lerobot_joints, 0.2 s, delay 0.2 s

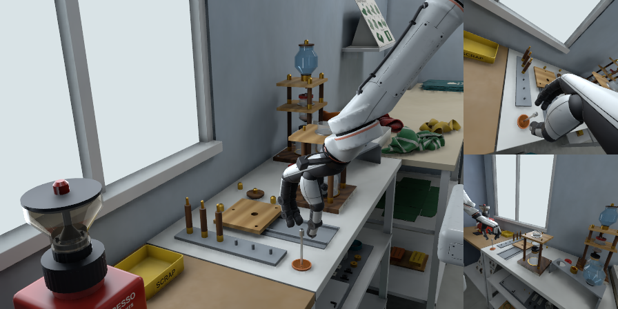R joints -46 11 129 -69 54 104, 468 237 116, 0 0 -100, 86 -52 0, 42, tips 21 34 177, 34 97 178, 9 97 178, -14 57 94, -30 55 85. Torso joints 531. Base. Camera 121 1099 593, 50 -81 -31, -86 -51 -5
{"j1.pos": -45.6, "j2.pos": 10.7, "j3.pos": 128.6, "j4.pos": -69.1, "j5.pos": 53.7, "j6.pos": 103.9, "grip.pos": 31, "thumb_x.pos": 21.4, "thumb_y.pos": 33.8, "thumb_z.pos": 177.0, "index_x.pos": 34.1, "index_y.pos": 96.8, "index_z.pos": 178.1, "middle_x.pos": 9.2, "middle_y.pos": 96.9, "middle_z.pos": 177.9, "ring_x.pos": -13.9, "ring_y.pos": 57.2, "ring_z.pos": 93.8, "little_x.pos": -30.3, "little_y.pos": 55.5, "little_z.pos": 84.8, "t1.pos": 531.1, "forward.pos": 0.0, "left.pos": 0.0, "turn_left.pos": 0.0}

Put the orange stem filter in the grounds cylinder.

{"j1.pos": -45.6, "j2.pos": 11.6, "j3.pos": 128.6, "j4.pos": -69.8, "j5.pos": 53.0, "j6.pos": 105.3, "grip.pos": 19, "thumb_x.pos": 21.5, "thumb_y.pos": 43.0, "thumb_z.pos": 177.1, "index_x.pos": 34.1, "index_y.pos": 88.6, "index_z.pos": 178.1, "middle_x.pos": 9.2, "middle_y.pos": 88.7, "middle_z.pos": 177.9, "ring_x.pos": -13.9, "ring_y.pos": 57.2, "ring_z.pos": 94.0, "little_x.pos": -29.9, "little_y.pos": 55.5, "little_z.pos": 84.9, "t1.pos": 531.1, "forward.pos": 0.0, "left.pos": 0.0, "turn_left.pos": 0.0}
